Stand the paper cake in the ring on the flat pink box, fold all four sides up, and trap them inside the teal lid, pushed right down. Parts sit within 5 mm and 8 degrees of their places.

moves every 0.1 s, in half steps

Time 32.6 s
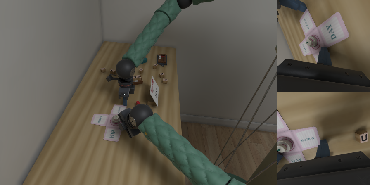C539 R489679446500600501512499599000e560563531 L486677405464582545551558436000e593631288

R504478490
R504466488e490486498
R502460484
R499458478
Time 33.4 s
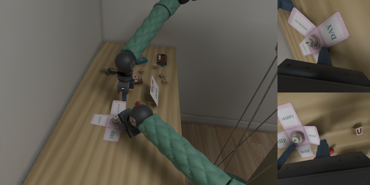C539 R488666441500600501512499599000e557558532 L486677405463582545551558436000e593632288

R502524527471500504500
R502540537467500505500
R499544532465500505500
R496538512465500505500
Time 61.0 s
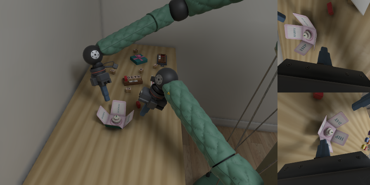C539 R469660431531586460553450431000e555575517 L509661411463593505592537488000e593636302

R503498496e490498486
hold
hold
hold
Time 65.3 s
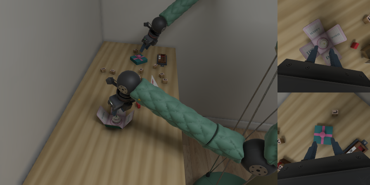C539 R514656557466590528563500578046e629532579 L483660413480594526579500561038e604640345

hold
L499516504
L495536509
L494546511
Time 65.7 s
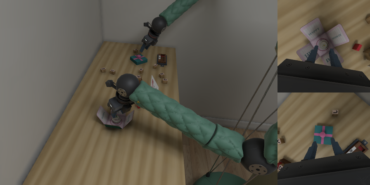C539 R514656557466590528563500578046e629532579 L482666414480595526579500561038e604640346

L492544511
L495534509
L497522506
L500510500
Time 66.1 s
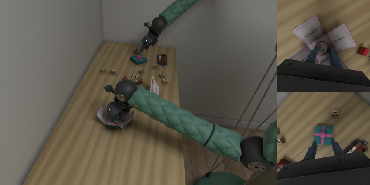C539 R514656557466590528563500578046e629532579 L480673417480595526579500561038e604639347

hold
hold
hold
L500498498500500500483
hold
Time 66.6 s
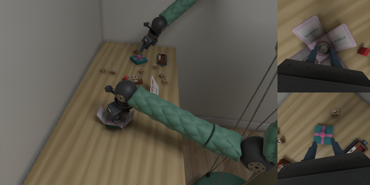C539 R514656557466590528563500578046e629532579 L480673416480595526579500561038e604639347

L502496498
hold
hold
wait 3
L500494498
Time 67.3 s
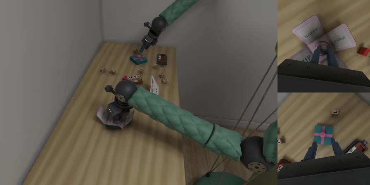C539 R514656557466590528563500578046e629532579 L480673416480595526579500561023e604639347

L500492498
L501492496
L501494494
L499496494
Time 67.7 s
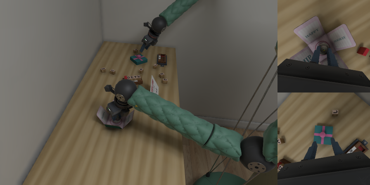C539 R514656557466590528563500578046e629532579 L480672416480595526579500561023e604639347

L499498494
L501502494e486496498
L503504496
L502502498
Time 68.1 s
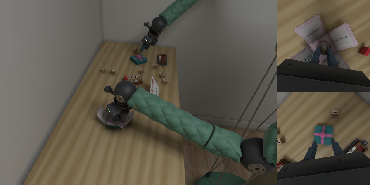C539 R514656557466590528563500578046e629532579 L480673415480595526579500561023e604639346

hold
hold
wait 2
L500498498500500500540
L500498498500500500540
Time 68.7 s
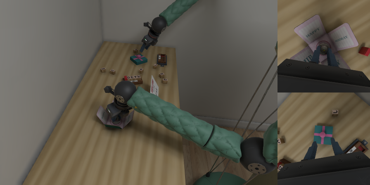C539 R514656557466590528563500578046e629532579 L480674415480595526579500561025e604639346

L502496498500500500540
L502496498500500500538
hold
hold
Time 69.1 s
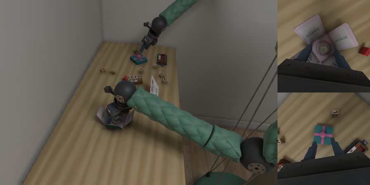C539 R514656557466590528563500578046e629532579 L480673415480595526579500561074e604639346

hold
hold
L505486495
L508466489
L513448482502500500500
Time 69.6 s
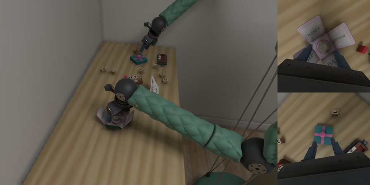C539 R514656557466590528563500578046e629532579 L481669414480595526579500561074e604640346

L518436476506500503500e503502492
L525434468511500510500e521510479
L533440459520500515500e549516471
L538454451527500520500e570518464
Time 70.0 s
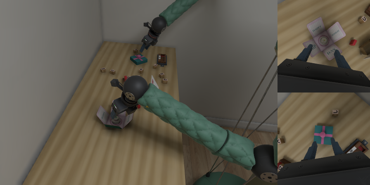C539 R514656557466590528563500578046e629532579 L486656407472589536579500561074e612642341

L536476451529500523500e577516461
L535502455531500523500e585514461
R500498498 L531526458531500523500e585510461
L526544464529500521500
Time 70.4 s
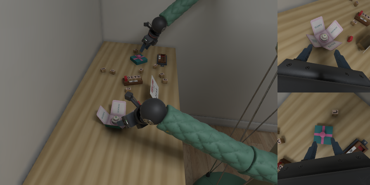C539 R514656557466590528563500578046e628532579 L494658397459573555580500561074e632645331

L518556474527500520500
L505550493520500515500
L495538507511500508500
L490520513
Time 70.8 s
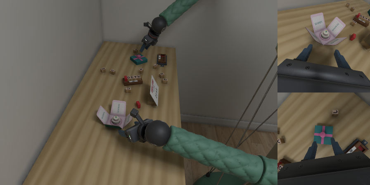C539 R514656557466590528563500578046e628532579 L494668397453562563580499560074e641646327

hold
hold
hold
hold
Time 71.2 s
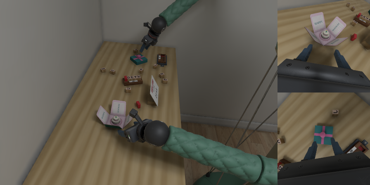C539 R514656557466590528563500578046e628532579 L493668397453562563580500560074e641646328

hold
hold
L500498500
hold
hold
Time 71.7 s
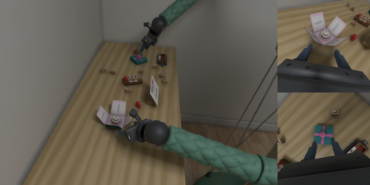C539 R514656557466590528563500578046e628532579 L493668397453562563580500560074e640646328

R491516503500498500500
R480538509
R475556514
R473560516
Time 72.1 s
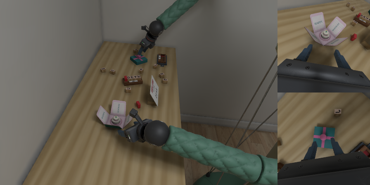C539 R510664559466590527562500578046e623536577 L493668397453562563580500560074e640646328

R480548513e456528483
R489528506
R497510504
hold
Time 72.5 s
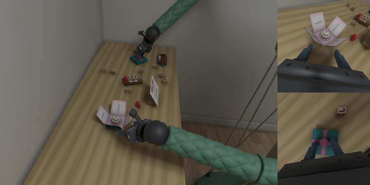C539 R507671561466590528562500578046e618539575 L493668398453562563580499560074e641646328

R500502500
hold
hold
R500496498
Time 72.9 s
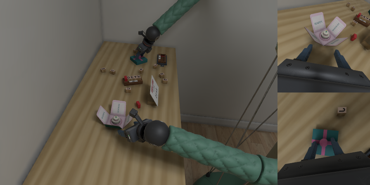C539 R506672561465590527562500578046e618540575 L493668397453562563580500560074e640646328

hold
R502494498500500500476
hold
hold
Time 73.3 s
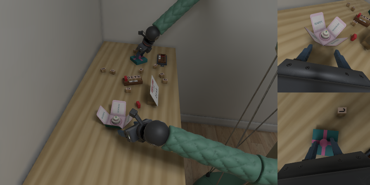C539 R506671561466590527562500578031e618540575 L493668397453562563580500560074e641646328

hold
R503488496
R501464496
R498442486498498500496
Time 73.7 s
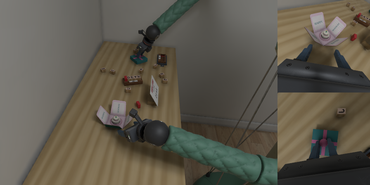C539 R506668561466590527562500578025e619538575 L493668397453562563580499560074e640646328

R490432460496494499500
R482440434492488499500
R473460411488484496500
R468480396486482496500
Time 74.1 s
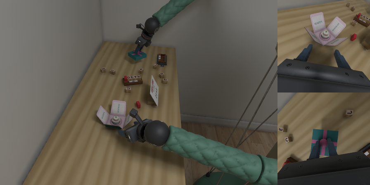C539 R502657548465592519556504583025e619535576 L493668397453562563580500560074e640646328

R465488389484480498500e444512481
R466488392484480498500
R467486390484480498500
R471488388484480496500
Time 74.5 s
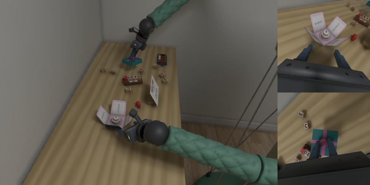C539 R494655524466594503543513589025e609537573 L493668397453562563580499560074e640646328

R471486390486480496500
R468486392486480498500
R468488392484480498500e434514467
R468488392484482498500
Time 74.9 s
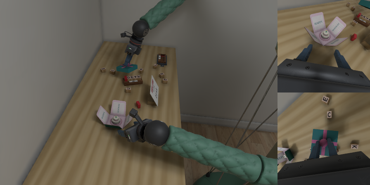C539 R487653500469594487529522593025e597540567 L493668397453562563580500560074e641646328

R468486392486482498500
R469486390486480496500
R472486394484480496500
R471486390484480498500e434520453
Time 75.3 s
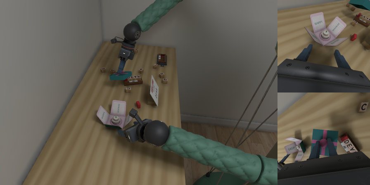C539 R479651476475593472516532593025e584544559 L493668397453562563580500560074e641646328

R470486392486482498500e437520452
R471484390486480498500e436526445
R473486390484480496500e440530444
R470486394484482498500e441532440
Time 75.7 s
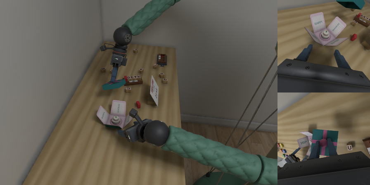C539 R472648453482589459503542591025e571548549 L493668397453562563580500560074e641646328

R472486392486482498500e443534436
R476492407488484498500e451534440
R485510439492488499500
R494520471494494499500
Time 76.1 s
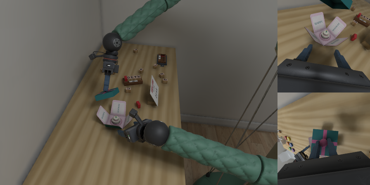C539 R466649434489586450494550586025e562554538 L493668397453562563580499560074e641646328

R500512490
hold
hold
hold
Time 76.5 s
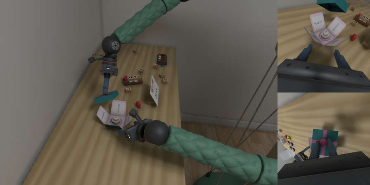C539 R466650433490585448493551585025e562556537 L493668398453562563580500560074e641646328

hold
R503510496502502502500 L500498502
R503524496 L499498506
R505526495500502502500 L497496508
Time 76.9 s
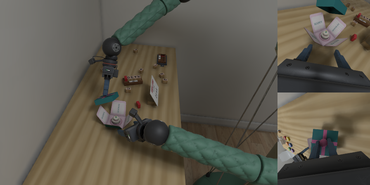C539 R466653433489585449493551586025e562557536 L493668398453562563580499560074e641646329

R507520491 L495496509
R513508484 L492498511
R518498478 L490498511
R520492475505500505500e485492490 L490494513
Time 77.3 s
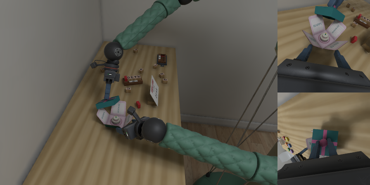C539 R468657430488585448493551586025e562559536 L491668401453562563580499560074e638646331

R518488476509500507500 L490492513
R518486476511498508500 L490492515
R518488478511498508500 L490492515
R517490480509500505500 L490492515
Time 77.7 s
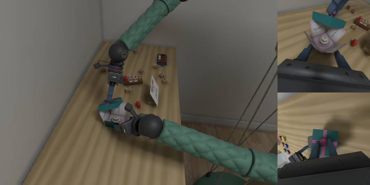C539 R471655425483588455490544589025e559555535 L488667404453562563580499560074e635646334

R518490478509500505500 L490494515
R518490478509500507500 L492494513
R516490478509500507500 L492494513
R515492480507500505500 L490496515
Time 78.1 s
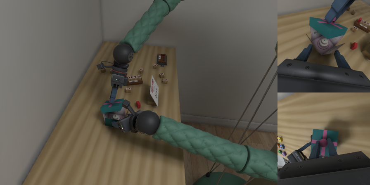C539 R475653421478589461488537592025e558554534 L486667408453562563580499560074e633645336

R517492480507500505500 L487496516
R517496480507500505500 L487496516
R515498480507500505500 L490498513
R510504487511500508500 L495500507
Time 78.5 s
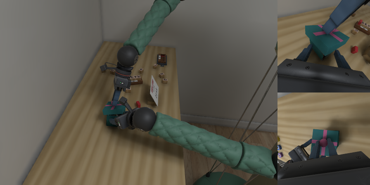C539 R477653418475590465487533594025e557554533 L483666411453562563580500560074e630645340

R507508493516500513500e483502479 L500502500
R505508495518500515500 L503502496
R503506494518500513500 L503504496
R505504497511500508500
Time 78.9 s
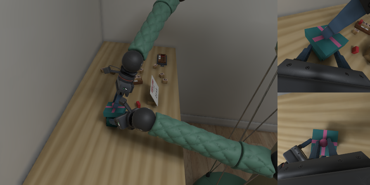C539 R478655417467591476484520597025e554555530 L483667412453562563580500560074e630645340

hold
hold
hold
hold
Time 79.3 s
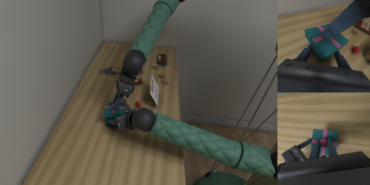C539 R478655417465591479484517597025e554555529 L483668412453562563580500560074e630645340

hold
R500500500504500503500
R499502504507500505500 L502498498
R501502504509502505500 L502500498
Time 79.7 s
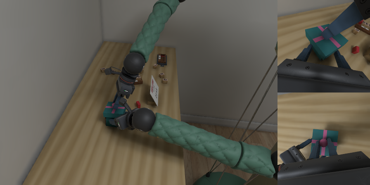C539 R478656417463591481484514598025e554555529 L483668412453562563580500560074e630645340

R502502502511500508500
R502502500513500508500 L505500493
R502502498511500508500 L508500487
R503502496511500508500 L516496478e501502482
